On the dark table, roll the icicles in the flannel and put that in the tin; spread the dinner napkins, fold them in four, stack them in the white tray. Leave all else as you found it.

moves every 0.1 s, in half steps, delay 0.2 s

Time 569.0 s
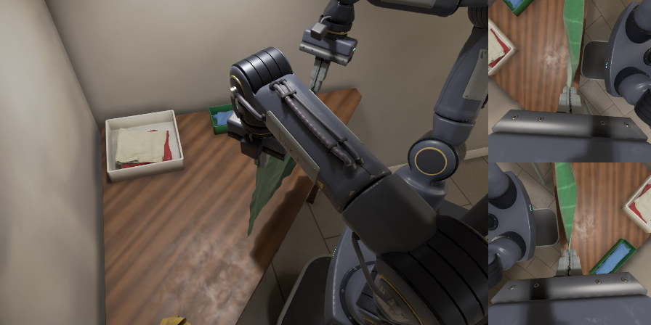C552 R546632412489597479413500549002e631580419 L514632355508599515587500451002e551579281

R568516462 L569516459497502502500
R574526461498500501500 L572526457497500502500
R569538464 L567538460
R551560472498500501500e542504444 L551558469497500499500
R535580481 L534580479
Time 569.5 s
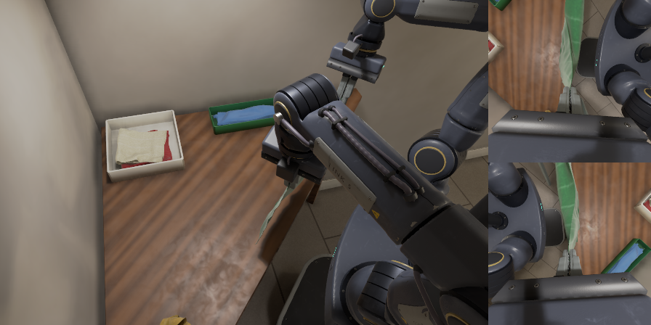C552 R563637403487597478413500549002e646578405 L530637345506599513587501451002e565579272

R519592489 L517594489
R507596496 L507596496
R503600501 L503598498
R501598502 L502598499
R498598501 L498598501
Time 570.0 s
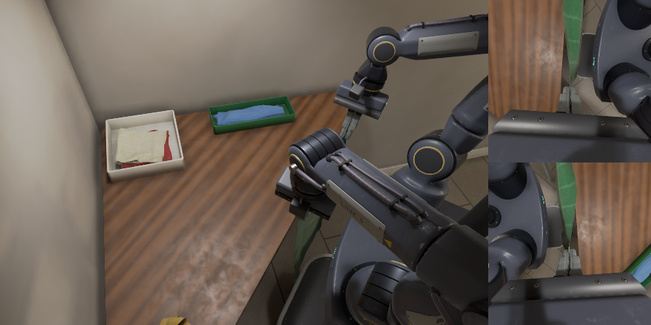C552 R569664400487597477413500549002e648578401 L536663341507599512587500451002e568579270

R495594503501500497500 L493594504500500500500
R489586509497500490500 L488586507493500492500
R481574511492502482500 L483576510488500482500
R476568514491502475500 L476568514484500475500
R472560516491502471500 L470560517483498473500
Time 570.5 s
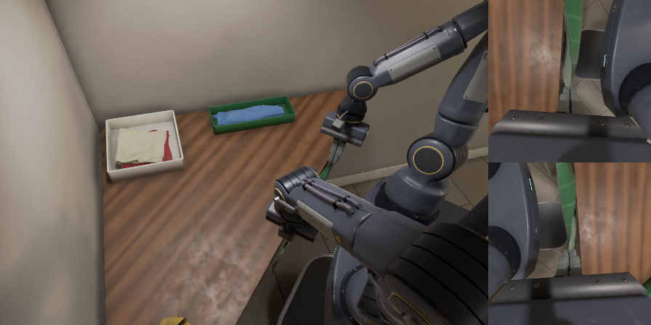C552 R568687401493597475413506549002e635580417 L534687343512599509587494451002e553579279

R467556518490502469500 L467556518480498472500
R463550520490502469500 L465550519481500474500
R460544522494502473500e413564546 L460544522484500479500
R453540526499504482500 L453538526489498488500
R449530531503506489500 L446528530493496495500
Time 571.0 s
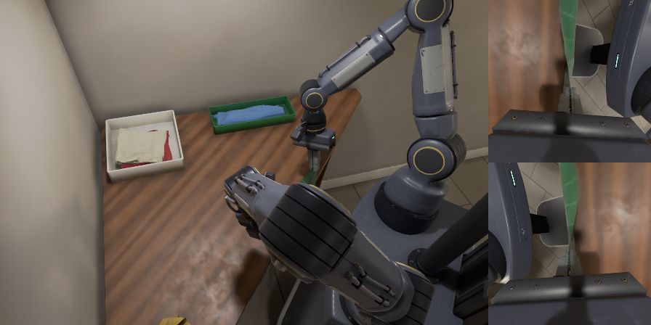C552 R558703406519592466420535549002e606594439 L525703348537593492582464455002e523592298

R443522534506508490500 L442524532494496501500
R437520535509508491500 L437522535495496503500
R437518535508508493500 L437518535495496503500
R437516535508506493500 L437516535495496503500
R439514534508506493500 L442514535496498505500
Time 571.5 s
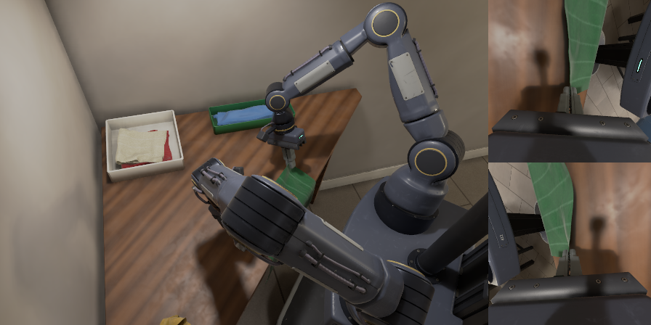C552 R540712417528591468428542556002e585610444 L507711358540591486582458462002e510607312

R441512533506506499500 L442512532498498505500
R442510532507504505500 L442510532502498508500
R444508531508502507500 L442508532503498510500
R444506531508502507500 L443506534503498510500
R442506532508504507500 L442506532503498510500
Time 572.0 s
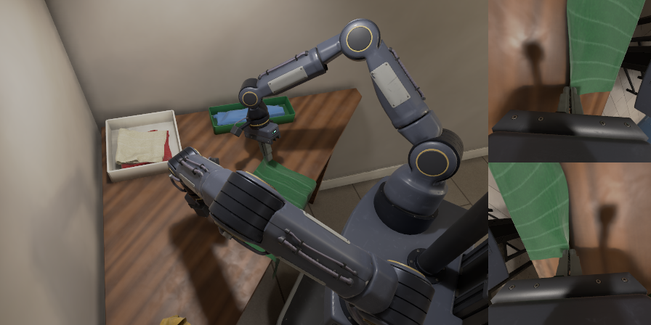C552 R525715425528592472431539561002e576617442 L492715367536592486585461463002e506615320

R442506532508504507500 L442506532503498510500
R444506531508504507500 L444506531503498510500
R442506532508504507500 L445506533503498510500
R449506531507502505500 L449506531503498510500
R454506528507502505500 L453506526502500508500
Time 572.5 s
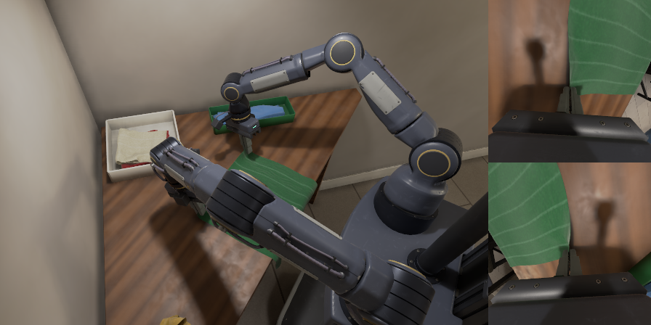C552 R507717435521596479431530567002e566627439 L474717377527596489589470464002e503626329

R463504520 L463504520
R470504517 L472504516
R476504514 L476504514501500502500
R481504511 L481504511
R490504506 L490502506
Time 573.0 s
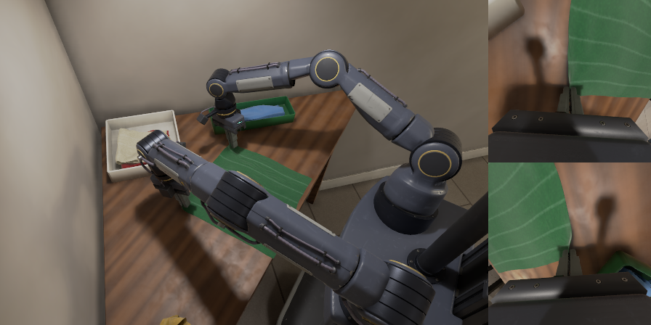C552 R498718441519596482431526568002e560635436 L465718382524596490590474464002e503635334

hold
R502502499
hold
R503500498 L502496499
R510490494499496503500 L509486495
R517476490497492504500 L517472490502504499500
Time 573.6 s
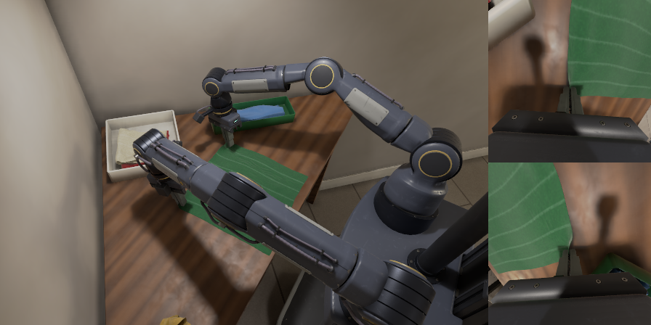C552 R495719442519597482431526568002e557639434 L462719384524597490590474464002e503639337

R524464486497488504500 L527460487503506498500
R528458484496486505500 L530456483503508498500
R531458482495486507500 L535456481504508500500
R538460481492488511500 L541456479508506502500
R545462477493490516500 L548456475513504502500
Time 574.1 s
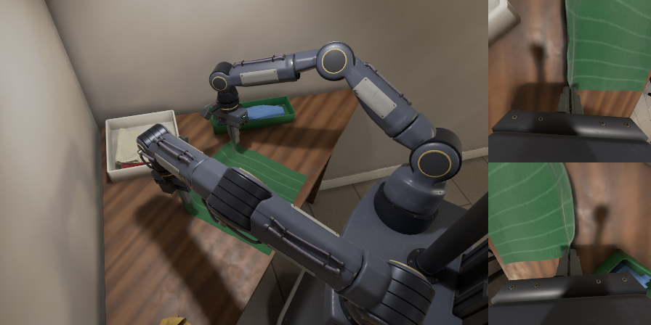C552 R501710439516597481423524559002e565626438 L469709380524597492587475458002e504625330

R550462475492490518500 L553458473514504501500
R551466472492490518500e571450525 L554464470514504501500
R549474473496492518500e570456518 L555472472515504506500
R546480476504494520500 L550480475513504516500
R543486478514496522500 L546486476512502525500
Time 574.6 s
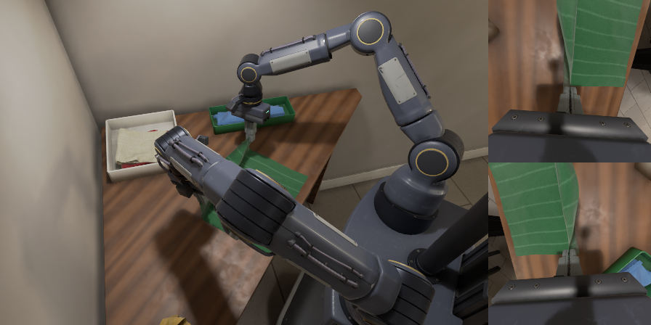C552 R513701433504597476415516551002e580613443 L481700374521598502586482453002e509609316

R540492478519496522500 L545490477512502530500
R540496478521496521500 L544496476510502531500
R540500478521496521500 L544502476510502531500
R541504479519496522500 L544504476511502528500
R540508478516494516500 L544508476507502521500
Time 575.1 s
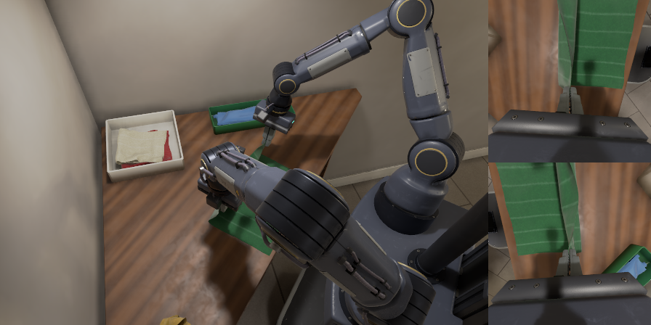C552 R524699427484598491412490547002e597598439 L494697367496599513586510450002e523593304

R538512479511494508500 L543514478503502514500
R538518479508494502500 L543520478499504507500
R540524478509492500500 L545524477497504504500
R538524479509492500500 L542528477497504504500
R539526480509492500500 L542530477496504505500
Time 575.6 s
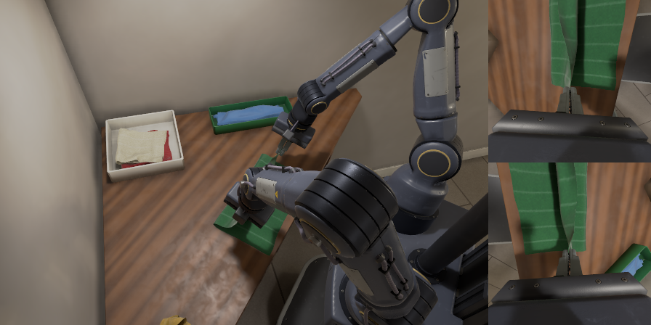C552 R536704420475597502411476539002e603589431 L507702361481597518582525448002e534585303

R534526483506492499500 L538528481497504502500
R528524484506494499500 L531526485497504502500
R523522487504494500500 L524522486
R521520488502494499500 L521522488498502501500
R517520490502496499500 L519520489500504500500
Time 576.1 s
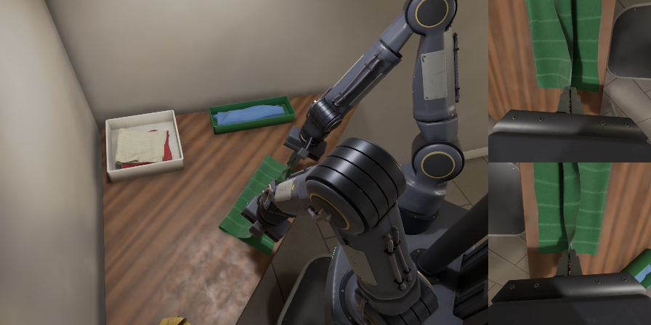C552 R544710416475597506409474532002e600588427 L515709356480597516579526445002e537584309

R516520491503496501500 L517520490500504500500
R516520491503494501500 L517522490499502503500
R517520490502494499500 L519524489499502503500e531504568
R517518493502494499500 L520522487497504499500e494510531
R514516492 L513518490498502501500e459516488
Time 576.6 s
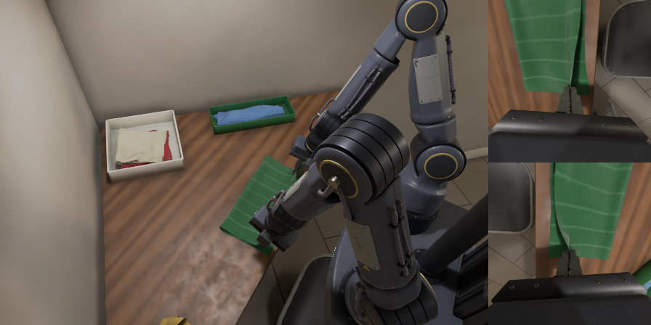C552 R548716414475597506407474527002e594588423 L520715354479596516577526442002e542584321

R508510493502498499500 L505510497501500502500e464512481
L503500501503500501500e488504491
R503500498500498500500
R502500499
L500500500
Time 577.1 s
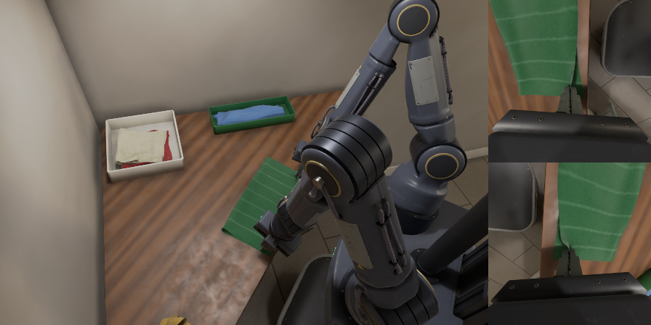C552 R551719413475597507407474525002e590589422 L523718352479597516577526441002e537586322

hold
hold
R502500499500500500515 L502498499500500500515
hold
hold
R500500500
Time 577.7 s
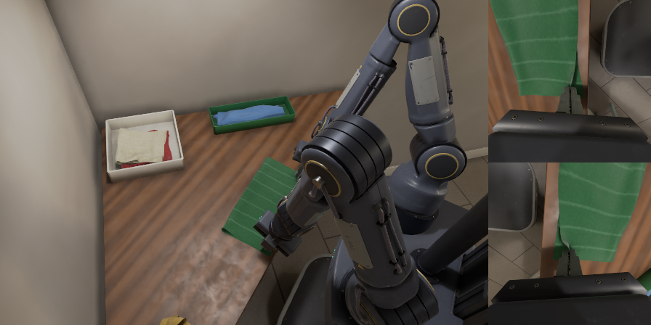C552 R551719412475597506406474524002e591589422 L522718353479597516577526441002e538586322

hold
hold
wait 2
R503498498
R511498496 L508500493
R519498494 L514500488
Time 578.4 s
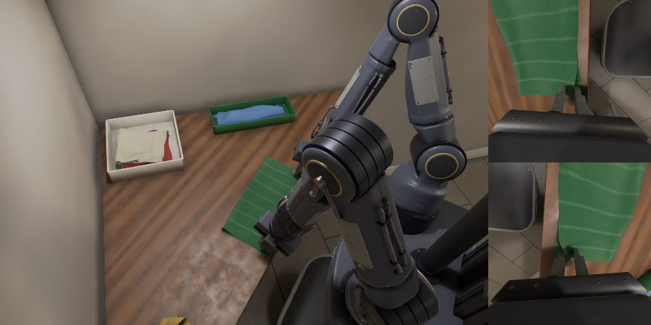C552 R551719413475597506406474524017e591589422 L522718353479597516577526441017e538586322

R525498491 L516500484
R528498489 L516500484
R529500491 L518498483
R527496492 L516494484
R522482495 L514484488
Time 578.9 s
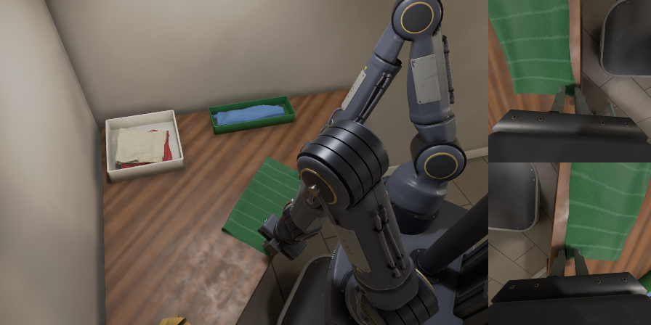C552 R556719411475597507406474524017e594589424 L526719349479597516577526441017e535586318

R516468496 L509470491
R509464495e536468462 L508466493
R505470497e532476471 L505470497
R502482499 L502482499e526488490
Le512496500
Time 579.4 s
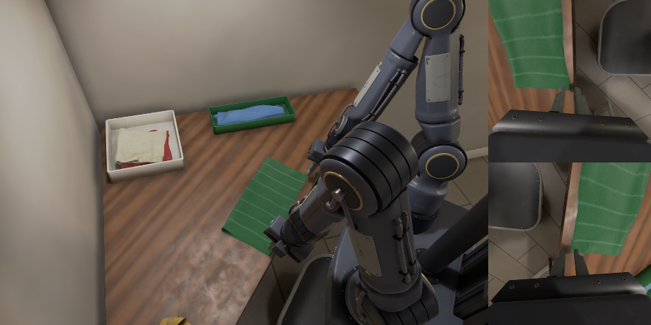C552 R561713410475597507406474524017e601584420 L529713347479596516577526441017e543582315

hold
hold
R493498504498504497540 L494498506498498497540
R483498507496510493540 L485496515498496492540e477508488
R472496511491516489540 L475496525497494486540e453516473
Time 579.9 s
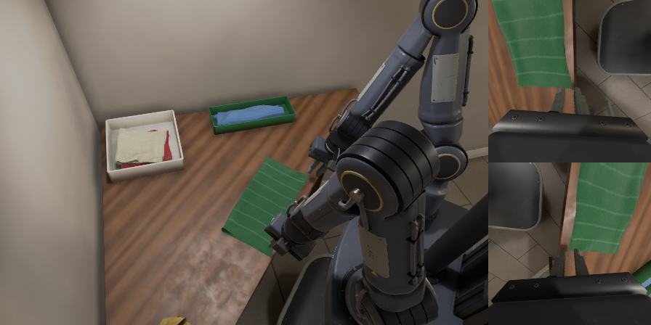C552 R561711410475597506406474524017e604582418 L529711347479597516577526441017e546580313

R464496513489518483540 L470496533496492480540e433528466
R460496515485520481540 L467496539495490475540e430534473
R462496514485522481532 L467494539497490474540
R466498512487518484500 L472498536497490479536
R467506511490514490500 L475506532497492483500
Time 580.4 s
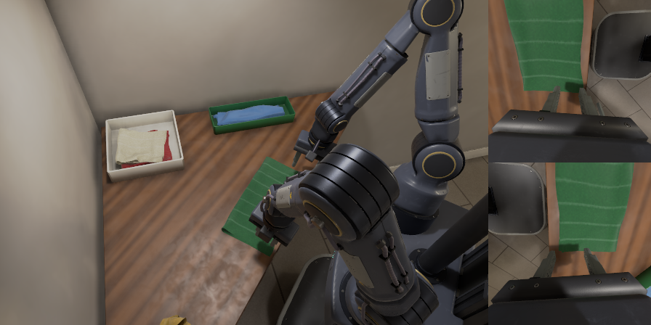C552 R552710413488599501409489539062e601587426 L521710355493599511583512446044e533586307

R472516511495508496500 L475518530
R475524509 L478526526
R483526507 L485524518
R493522504 L493520508
R498518501 L498520501
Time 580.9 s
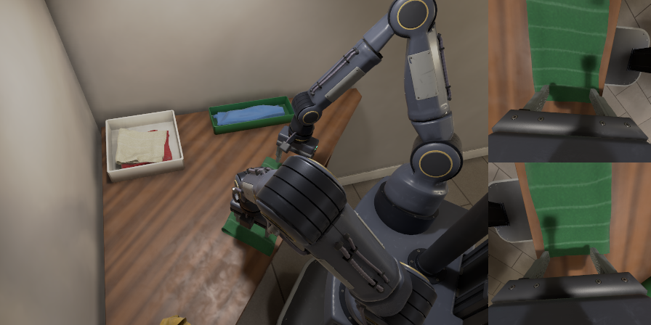C552 R543713416496600494413500549080e593594432 L514713364505599509587500451080e522594310

R500520500 L502520499
R502518499 L502518499
R502516499 L502516499
R502510499
L501502497
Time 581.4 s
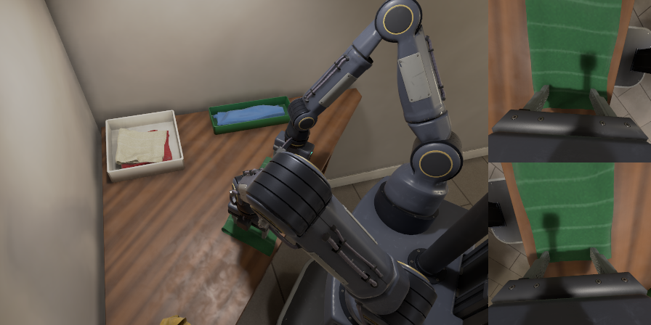C552 R542720417496600494413500549080e588598433 L513720365505599509587500451080e519598315

hold
hold
R502504499500500500500
R495504503500496500500 L500502500500496500500
R483504507500490500500 L500502500500490500500
R471504514500486500500 L501502502500484500500
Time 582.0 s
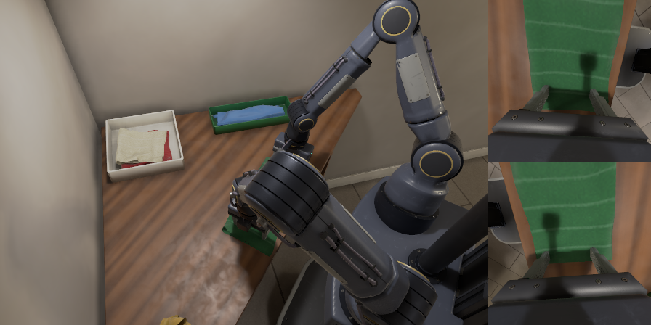C552 R542720417497600494413500549080e588598433 L513720365505599509587500451080e519598315

R462504519500480500500 L501502502500480500500
R459504521500478500500 L501502502500478500500
R456504520500478500500 L501502502500478500500
R455504518500476500500 L502502503500476500500
R456504515500476500500 L504502503500476500500
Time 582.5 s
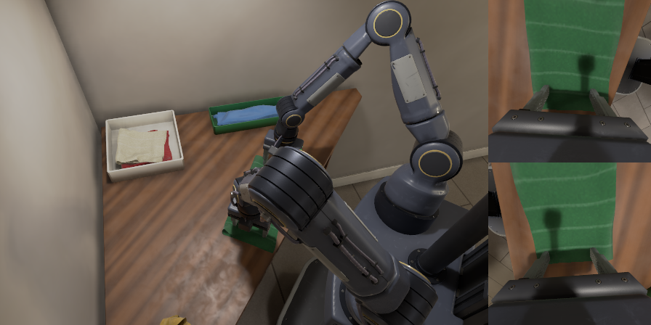C552 R533720422498600494406500534080e584604437 L512720366503599510594500466080e521597317

R455504514500476500500 L504502503500476500500
R454504512500476500500 L504502503500476500500
R453504510500476500500 L505502504500474500500
R455504509498476501500 L505502504500474500500
R454504507498476501500 L507502505500476500500
